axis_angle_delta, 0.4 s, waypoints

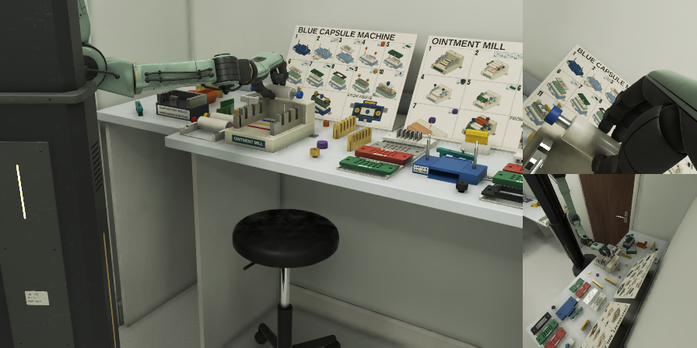R 478 -458 143, 56 -36 -74, 63 -40 67, 27, tips 19 33 148, 31 79 150, 8 79 149, -14 51 68. Base. Camera -1262 -509 533, 94 5 -35, 5 -100 -1

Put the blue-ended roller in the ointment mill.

position: 0.0 0.1 -1.7; rotation: -0.76 0.29 0.58 0.9; gripper: 1.2; thumb: 0.3 2.4 -0.7; index: -0.1 -1.2 -0.3; middle: -0.1 -1.0 -0.3; ring: 0.0 -0.1 0.0
